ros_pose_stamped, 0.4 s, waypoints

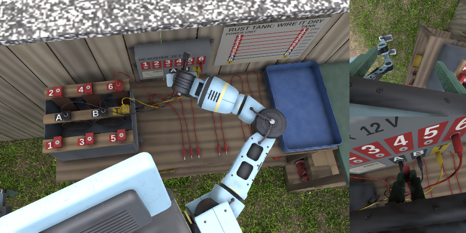R 585 -413 1018, 50 -20 -84, -37 -93 0, 11. L 356 317 1101, 0 -1 -100, 93 -36 0, 110. Base. Camera 123 -149 2075, 28 -15 -95, -45 -89 1
right_pose: {position: {x: 0.5853, y: -0.4127, z: 1.0184}, orientation: {x: 0.943, y: -0.179, z: 0.276, w: 0.053}}
right_gripper: {position: 0.0111}
left_pose: {position: {x: 0.3558, y: 0.3174, z: 1.1008}, orientation: {x: 0.826, y: 0.564, z: -0.001, w: 0.003}}
left_gripper: {position: 0.1100}
base: {forward: 0.0000, left: 0.0000, turn_left: 0.000}

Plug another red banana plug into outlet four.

right_pose: {position: {x: 0.5899, y: -0.4153, z: 1.0229}, orientation: {x: 0.943, y: -0.180, z: 0.276, w: 0.053}}
right_gripper: {position: 0.0001}
left_pose: {position: {x: 0.3558, y: 0.3174, z: 1.1012}, orientation: {x: 0.826, y: 0.564, z: -0.001, w: 0.003}}
